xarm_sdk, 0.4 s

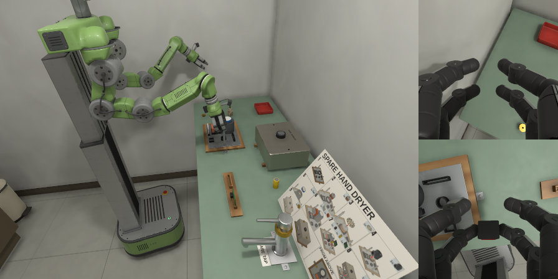R 536 -260 193, 24 -5 -97, -35 -94 -4, 38, tips 19 -27 147, 18 27 147, -18 18 147, -18 -18 147. L 622 370 320, 69 14 -71, 21 -98 0, 21, tips 19 18 147, 18 -18 146, -18 -18 147, -18 18 147. Base. Camera 254 -1192 807, 18 80 -58, 96 -28 -8
right.set_servo_cartesian([536.1, -259.9, 192.7, -177.9, -14.2, -20.8])
right.set_gripper_position(254)
right.move_thumb(18.6, -27.1, 146.5)
right.move_index(18.4, 26.6, 146.7)
right.move_middle(-18.4, 18.4, 147.1)
right.move_ring(-18.4, -18.2, 147.2)
left.set_servo_cartesian([622.0, 369.9, 320.4, 180.0, -44.9, 11.9])
left.set_gripper_position(139)
left.move_thumb(18.7, 18.2, 146.7)
left.move_index(18.4, -18.4, 146.2)
left.move_middle(-18.4, -17.8, 146.6)
left.move_ring(-18.4, 18.1, 146.7)
base.move(0.0, 0.0, 0.0)

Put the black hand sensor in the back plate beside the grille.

right.set_servo_cartesian([524.2, -150.3, 159.3, -178.4, -31.3, -14.9])
right.set_gripper_position(257)
right.move_thumb(18.6, -26.9, 146.9)
right.move_index(18.4, 27.1, 146.9)
right.move_middle(-18.4, 1.6, 140.6)
right.move_ring(-18.4, -0.6, 140.6)
left.set_servo_cartesian([621.5, 370.4, 320.4, 180.0, -44.9, 11.9])
left.move_thumb(18.8, 17.5, 146.7)
left.move_index(18.4, -18.5, 146.1)
left.move_middle(-18.4, -18.8, 146.5)
left.move_ring(-18.4, 17.6, 146.7)
